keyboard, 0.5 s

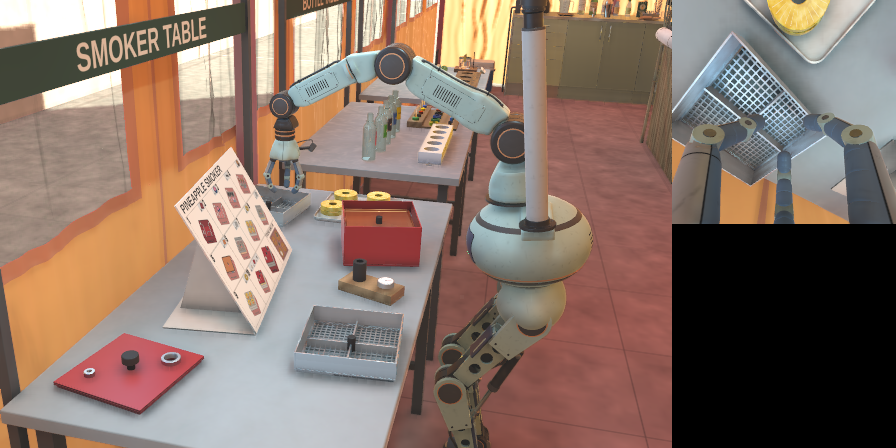R -137 685 2032, 0 100 -1, -7 -1 -100, 51, tips 0 -33 147, 29 17 147, -29 17 146. Base. Camera 785, 1 37 93, 100 -2 0

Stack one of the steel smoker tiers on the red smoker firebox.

> a43 f20 w38 e2
